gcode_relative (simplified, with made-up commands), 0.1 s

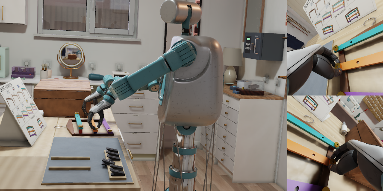R 562 -253 48, 0 0 -100, 100 5 0, 16, tips 15 32 123, 23 63 125, 6 64 125. L 461 48 48, 1 1 -100, -73 -68 -1, 16, tips 16 -32 124, 24 -63 125, 6 -62 124. Base. Camera 46 2000 530, 9 -98 -15, -99 -10 5

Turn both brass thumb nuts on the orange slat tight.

T1 G91 G1 X0.0 Y0.0 Z0.0 A0.0 B0.0 C0.0 S0.8
T1 M100 (thumb) 0.5 8.6 -4.2
T1 M100 (index) -0.4 -4.2 -1.6
T1 M100 (middle) 0.2 -4.8 -2.7
T2 G91 G1 X0.0 Y0.0 Z0.0 A0.0 B0.0 C0.0 S1.6
T2 M100 (thumb) 0.8 -7.0 -2.7
T2 M100 (index) -0.9 2.9 -1.9
T2 M100 (middle) 0.0 3.6 -1.9
